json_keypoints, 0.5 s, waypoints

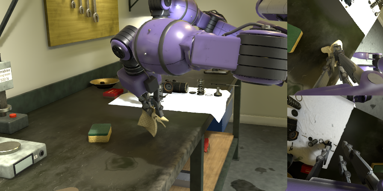R 430 -399 161, 0 0 -100, 50 87 0, 35. L 565 -105 93, -34 -40 -85, -86 -23 46, 5. Camera 842 808 383, -26 -93 -25, -96 28 -3
{"right": {"points": [430.0, -399.4, 280.8, 416.1, -423.4, 160.8, 443.9, -375.4, 160.8]}, "left": {"points": [606.1, -56.6, 194.4, 554.0, -107.9, 98.4, 575.6, -102.2, 87.0]}}

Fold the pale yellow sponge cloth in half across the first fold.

{"right": {"points": [430.3, -399.6, 280.4, 416.4, -423.6, 160.4, 444.2, -375.7, 160.4]}, "left": {"points": [630.1, -24.4, 164.0, 565.5, -98.7, 94.0, 579.4, -86.5, 73.7]}}
